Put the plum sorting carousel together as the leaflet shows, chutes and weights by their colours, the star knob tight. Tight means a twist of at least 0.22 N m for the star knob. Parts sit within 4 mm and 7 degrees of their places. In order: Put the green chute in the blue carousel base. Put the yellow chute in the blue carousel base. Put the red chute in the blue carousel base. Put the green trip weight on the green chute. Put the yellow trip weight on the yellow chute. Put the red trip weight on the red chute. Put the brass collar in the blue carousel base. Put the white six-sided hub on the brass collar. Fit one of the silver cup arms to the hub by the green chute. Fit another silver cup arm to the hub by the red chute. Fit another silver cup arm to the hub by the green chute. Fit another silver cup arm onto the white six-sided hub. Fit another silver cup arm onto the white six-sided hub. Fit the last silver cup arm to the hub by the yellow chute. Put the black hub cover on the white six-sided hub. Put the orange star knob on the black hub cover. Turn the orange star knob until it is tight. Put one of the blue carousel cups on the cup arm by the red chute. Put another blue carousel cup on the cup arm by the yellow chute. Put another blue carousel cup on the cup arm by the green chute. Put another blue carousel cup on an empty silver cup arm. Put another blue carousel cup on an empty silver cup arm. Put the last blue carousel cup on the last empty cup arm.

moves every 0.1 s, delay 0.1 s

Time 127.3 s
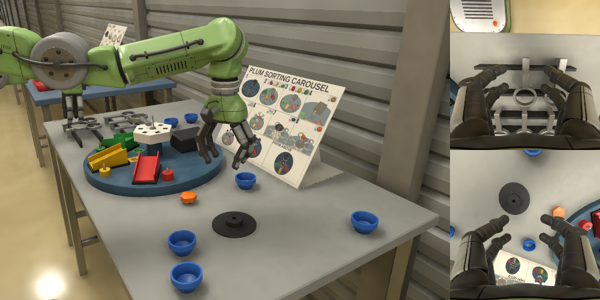C522 R499582441500600500410500543051t519467647i518534647m482534646r482466647e423526425 L358601575491599494447500585060t518538647i518462646m482462646r482538647e327547511

Le501479501
L500500499
hold
Le501479501
Le501479501
Le501479501
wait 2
L498506501500499500500t500498500i500502500m500502500r500498500
L498514502t500492500i500508500m500508500r500492500
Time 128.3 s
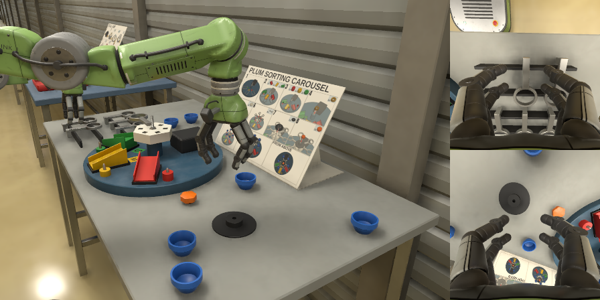C522 R499582441500600500410500543051t519467647i518534647m482534646r482466647e423526425 L358601575491599494447500585060t518538647i518462646m482462646r482538647e328548511

L498520501t500488500i500512500m500512500r500488500
L499520501t500488500i500512500m500512500r500488500
L499515500t500488500i500512500m500512500r500488500
L499508500t500487500i500512500m500512500r500488500
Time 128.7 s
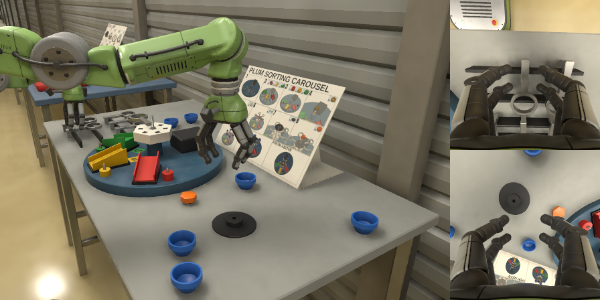C522 R499582441500600500410500543051t519467647i518534647m482534646r482466647e423526425 L358609575490599494447500585036t518525647i518473646m482473647r482526647e328550511

L499503499t500487500i500512500m500512500r500488500
Lt500494500i500511500m500511500r500490500
Lt500496500i500505500m500505500r500494500
Lt500495498i500506498m500505498r500495498
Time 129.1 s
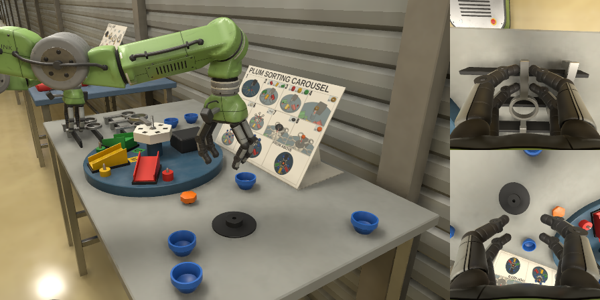C522 R499582441500600500410500543051t519467647i518534647m482534646r482466647e423526425 L358611575491599494447500585013t518514647i518485647m482485647r482515647e327550511

L499496500t500485494i500517492m500517492r500482492
L499490500t500479489i500527485m500527485r500473485
L499482500t500481490i500525487m500524487r500476487
L499477499t500483491i500524488m500523488r500477488
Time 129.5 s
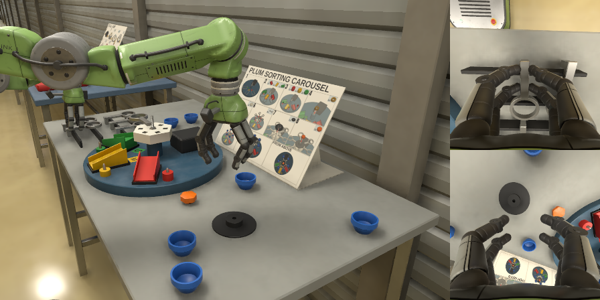C522 R499582441500600500410500543051t519467647i518534647m482534646r482466647e423526425 L357608575490599494447500585010t518512646i518486646m482487646r482513646e327549511

L499476499t500482491i500525487m500524488r500476488
L500481499t500480490i500528485m500527486r500474486
L500489500t500479489i500529484m500528485r500473485
hold
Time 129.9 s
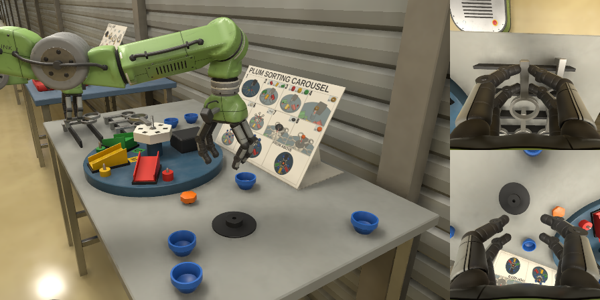C522 R499582441500600500410500543051t519467647i518534647m482534646r482466647e423526425 L358600575491599494447500584010t518512646i518486646m482487646r482513646e328547511

hold
hold
L505496496500503500500
L513492492500506500500
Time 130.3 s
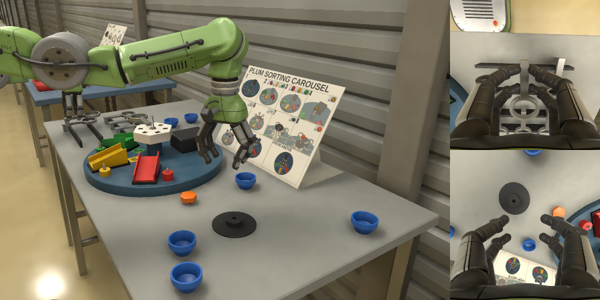C522 R499582441500600500410500543051t519467647i518534647m482534646r482466647e423526425 L358599575490599494447500585010t518512646i518486646m482487646r482512646e328547511

L526487483500512499500
L537482476500517498500
L544478469500521498500
L546476464500522499500
